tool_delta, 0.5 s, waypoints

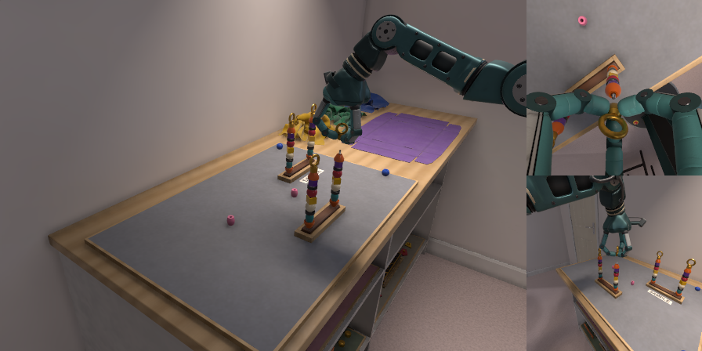R 184 306 810, 1 100 6, 98 0 -22, 12, tips 0 -15 136, 12 7 136, -13 7 135. Base. Camera 510, 1 44 90, 100 -2 0

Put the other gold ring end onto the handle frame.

R500500514503498497488t500503498i496497497m504497497 B500500500
